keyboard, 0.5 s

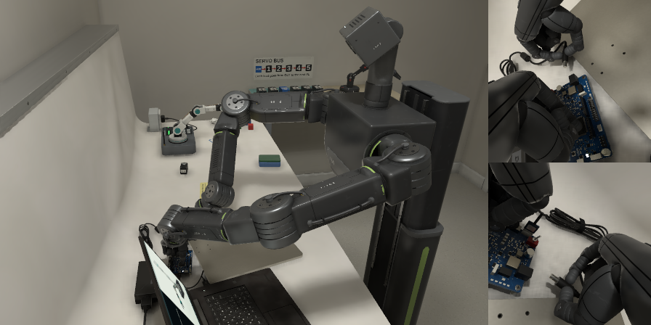R -174 759 999, -5 100 1, -98 -5 18, 0, tips 15 29 90, 16 46 92, 6 38 53, -8 35 47, -18 35 43. L -174 754 891, 10 99 -11, 35 -14 -93, 0, tips 18 -37 68, 15 -40 104, 5 -36 62, -8 -34 55, -18 -32 50. Base. Camera 1525, 0 44 90, 100 -1 0

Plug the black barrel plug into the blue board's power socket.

R> d1 f3 s10 q12 x1
